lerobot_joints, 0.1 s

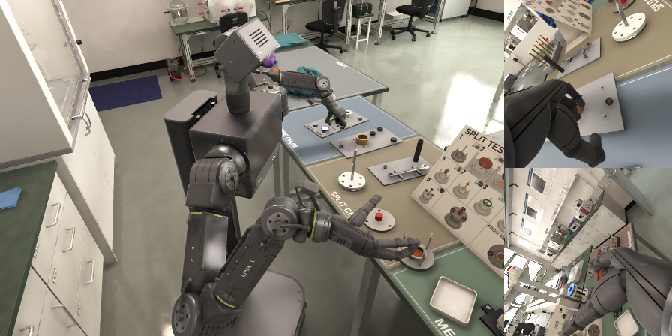R joints 14 53 19 142 48 -66 131, 475 -271 409, 69 73 5, 71 -65 -27, 81, tips 13 -10 103, 18 89 104, 3 90 105, -11 90 102, -24 88 86. L joints 96 129 -110 99 118 -55 -66, 222 577 79, 0 0 -100, -93 38 0, 30, tips 13 -10 91, 13 -69 91, 5 -37 62, -8 -34 56, -18 -33 50. Torso joints 751. Base. Camera 434 -729 852, -36 72 -60, 92 39 -8
{"right_j1.pos": 13.9, "right_j2.pos": 52.7, "right_j3.pos": 19.1, "right_j4.pos": 141.6, "right_j5.pos": 47.5, "right_j6.pos": -66.1, "right_j7.pos": 130.9, "right_grip.pos": 100, "right_thumb_x.pos": 12.5, "right_thumb_y.pos": -10.4, "right_thumb_z.pos": 103.3, "right_index_x.pos": 17.8, "right_index_y.pos": 89.0, "right_index_z.pos": 104.3, "right_middle_x.pos": 3.3, "right_middle_y.pos": 89.6, "right_middle_z.pos": 105.3, "right_ring_x.pos": -10.6, "right_ring_y.pos": 89.9, "right_ring_z.pos": 102.2, "right_little_x.pos": -23.7, "right_little_y.pos": 87.8, "right_little_z.pos": 85.8, "left_j1.pos": 96.5, "left_j2.pos": 128.8, "left_j3.pos": -110.5, "left_j4.pos": 98.9, "left_j5.pos": 118.2, "left_j6.pos": -55.0, "left_j7.pos": -65.8, "left_grip.pos": 37, "left_thumb_x.pos": 12.8, "left_thumb_y.pos": -10.1, "left_thumb_z.pos": 90.6, "left_index_x.pos": 13.0, "left_index_y.pos": -68.9, "left_index_z.pos": 91.2, "left_middle_x.pos": 5.2, "left_middle_y.pos": -36.7, "left_middle_z.pos": 62.0, "left_ring_x.pos": -8.3, "left_ring_y.pos": -33.6, "left_ring_z.pos": 55.6, "left_little_x.pos": -17.6, "left_little_y.pos": -32.6, "left_little_z.pos": 50.4, "t1.pos": 751.2, "forward.pos": 0.0, "left.pos": 0.0, "turn_left.pos": 0.0}

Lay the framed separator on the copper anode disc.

{"right_j1.pos": 13.9, "right_j2.pos": 52.7, "right_j3.pos": 19.1, "right_j4.pos": 141.6, "right_j5.pos": 47.4, "right_j6.pos": -66.2, "right_j7.pos": 130.9, "right_grip.pos": 100, "right_thumb_x.pos": 12.5, "right_thumb_y.pos": -10.3, "right_thumb_z.pos": 103.3, "right_index_x.pos": 17.8, "right_index_y.pos": 89.0, "right_index_z.pos": 104.3, "right_middle_x.pos": 3.3, "right_middle_y.pos": 89.6, "right_middle_z.pos": 105.3, "right_ring_x.pos": -10.6, "right_ring_y.pos": 89.9, "right_ring_z.pos": 102.2, "right_little_x.pos": -23.7, "right_little_y.pos": 87.8, "right_little_z.pos": 85.8, "left_j1.pos": 99.3, "left_j2.pos": 130.5, "left_j3.pos": -113.4, "left_j4.pos": 88.1, "left_j5.pos": 120.2, "left_j6.pos": -55.4, "left_j7.pos": -70.4, "left_grip.pos": 37, "left_thumb_x.pos": 12.9, "left_thumb_y.pos": -9.6, "left_thumb_z.pos": 90.3, "left_index_x.pos": 13.0, "left_index_y.pos": -69.1, "left_index_z.pos": 91.2, "left_middle_x.pos": 5.2, "left_middle_y.pos": -37.1, "left_middle_z.pos": 61.4, "left_ring_x.pos": -8.3, "left_ring_y.pos": -33.6, "left_ring_z.pos": 55.5, "left_little_x.pos": -17.4, "left_little_y.pos": -32.5, "left_little_z.pos": 50.4, "t1.pos": 751.2, "forward.pos": -0.1, "left.pos": 0.1, "turn_left.pos": 0.0}
